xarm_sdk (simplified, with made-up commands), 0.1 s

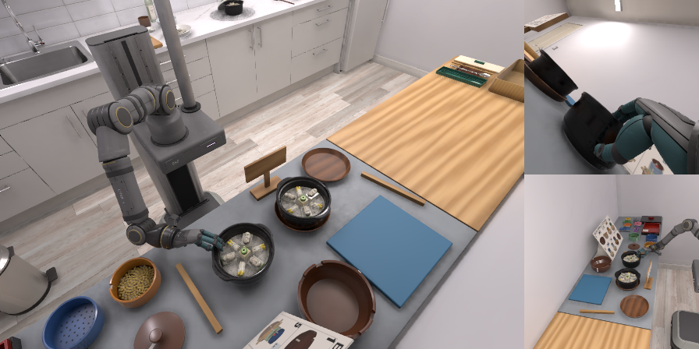R 587 -110 51, 59 49 -64, 52 38 77, 32, tips 13 17 104, 18 61 105, 3 62 105. Base. Camera 971 -215 727, -56 40 -72, 62 78 -5
arm.set_servo_cartesian([586.6, -110.4, 50.7, 129.9, -1.7, 128.5])
arm.set_gripper_position(338)
arm.move_thumb(12.6, 16.9, 104.2)
arm.move_index(17.7, 61.4, 105.1)
arm.move_middle(3.4, 61.8, 105.2)
base.move(0.0, 0.0, 0.0)

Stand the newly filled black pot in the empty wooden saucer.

arm.set_servo_cartesian([586.6, -109.8, 45.2, 129.9, -1.7, 128.4])
arm.set_gripper_position(341)
arm.move_thumb(12.7, 16.6, 104.2)
arm.move_middle(3.4, 61.3, 105.0)
